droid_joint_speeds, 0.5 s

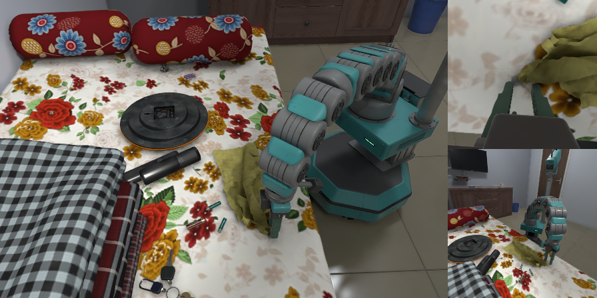R joints -32 21 5 5 -5 32 49, 698 283 25, 0 0 -100, -46 -89 0, 26. Torso joints 210. Camera 1035 641 771, -34 -62 -70, -87 49 -1

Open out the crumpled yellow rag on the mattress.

[0.02, -0.05, -0.01, 0.01, -0.02, 0.02, 0.00, 0.54, 0.000]
